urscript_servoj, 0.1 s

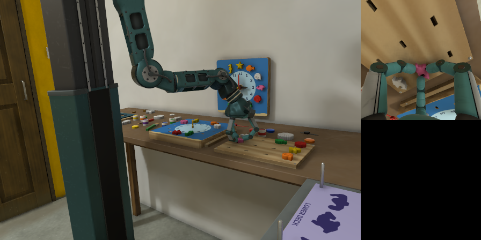R joints -42 1 88 -26 -58 -137, 373 211 19, 0 0 -100, -99 -12 0, 24, tips 0 -21 136, 18 11 137, -16 9 135. Torso joints 795. Base. Camera 524 -734 325, -36 90 -22, 93 36 -6
servoj([-0.7381, 0.0178, 1.5401, -0.4541, -1.0103, -2.3923])
rq_move(214)
set_thumb([0.000, -0.021, 0.136])
set_index([0.018, 0.011, 0.137])
set_middle([-0.016, 0.009, 0.135])
set_torso([0.795])
set_base([0.000, 0.000, 0.0000])

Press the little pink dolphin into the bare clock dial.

servoj([-0.7488, 0.0091, 1.6297, -0.4400, -1.0868, -2.4206])
rq_move(241)
set_thumb([0.000, -0.016, 0.133])
set_index([0.010, 0.006, 0.131])
set_middle([-0.011, 0.006, 0.132])
set_base([0.000, 0.000, 0.0001])
